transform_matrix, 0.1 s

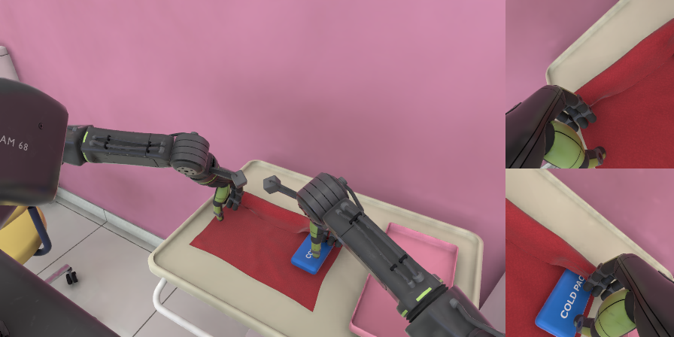R 539 -112 816, -6 0 -100, 100 -2 -6, 34, tips 15 22 124, 21 71 126, 4 72 126, -13 72 122, -27 74 110. L 532 123 805, -8 0 -100, -100 1 8, 34, tips 15 -22 124, 21 -71 125, 4 -71 125, -12 -72 121, -28 -74 109. Base. Camera 23 -250 1381, 70 42 -58, 52 -85 1
right matrix: 0.022 0.998 -0.061 0.539 1.000 -0.022 0.002 -0.112 0.001 -0.061 -0.998 0.816; gripper: 0.034; thumb: 0.015 0.022 0.124; index: 0.021 0.071 0.126; middle: 0.004 0.072 0.126; ring: -0.013 0.072 0.122; little: -0.027 0.074 0.110
left matrix: -0.014 -0.997 -0.076 0.532 -1.000 0.014 0.005 0.123 -0.004 0.076 -0.997 0.805; gripper: 0.034; thumb: 0.015 -0.022 0.124; index: 0.021 -0.071 0.125; middle: 0.004 -0.071 0.125; ring: -0.012 -0.072 0.121; little: -0.028 -0.074 0.109
base: 0.000 0.000 0.000

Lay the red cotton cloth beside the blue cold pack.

right matrix: 0.022 0.999 -0.027 0.496 1.000 -0.022 -0.002 -0.117 -0.003 -0.027 -1.000 0.820; middle: 0.004 0.071 0.125
left matrix: -0.014 -0.999 -0.042 0.494 -1.000 0.014 0.000 0.129 0.001 0.042 -0.999 0.816; index: 0.021 -0.072 0.126; little: -0.027 -0.074 0.109
